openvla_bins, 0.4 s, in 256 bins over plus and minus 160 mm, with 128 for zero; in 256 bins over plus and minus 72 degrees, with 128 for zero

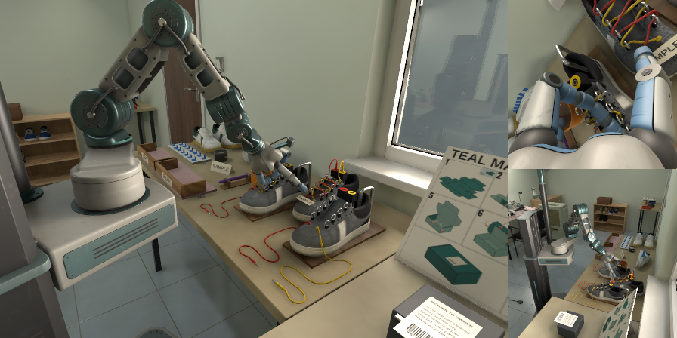R 89 23 947, 50 53 69, -62 77 -14, 0, tips 0 -8 128, 98 0 156, 0 8 128, -98 0 155. Base. Camera 456, 0 -94 -35

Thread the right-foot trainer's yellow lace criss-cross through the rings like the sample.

132 129 125 131 136 133 0 128 128 128 128 128 128 128 128 128 128 128 128 128 128 128
